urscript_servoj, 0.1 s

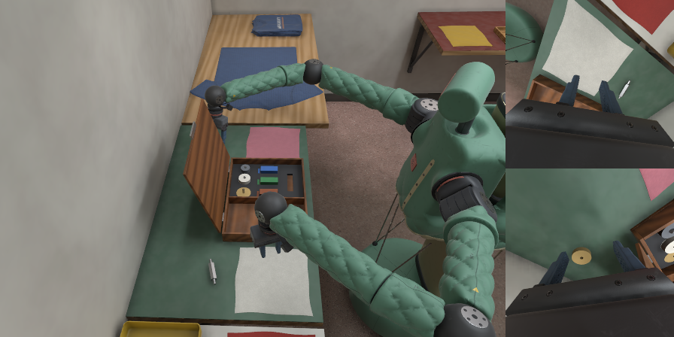R joints 93 41 -88 76 -84 84 -25, 961 -271 95, 9 18 -98, -87 49 1, 83. L joints 132 61 -123 111 -71 87 -26, 697 378 201, 0 0 -100, 94 34 0, 38. Torso joints 494. Base. Camera 689 1015 1189, 6 -71 -70, -100 -5 -3
servoj([1.6204, 0.7103, -1.5281, 1.3260, -1.4631, 1.4665, -0.4422]) # right
rq_move(63) # right
servoj([2.3033, 1.0605, -2.1486, 1.9354, -1.2355, 1.5223, -0.4595]) # left
rq_move(166) # left
set_torso([0.494])
set_base([0.000, 0.000, 0.0000])

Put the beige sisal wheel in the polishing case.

servoj([1.6083, 0.6029, -1.5277, 1.1719, -1.4757, 1.4567, -0.4904]) # right
rq_move(51) # right
servoj([2.3042, 1.0621, -2.1486, 1.9376, -1.2358, 1.5221, -0.4586]) # left
set_base([0.000, 0.000, -0.0002])
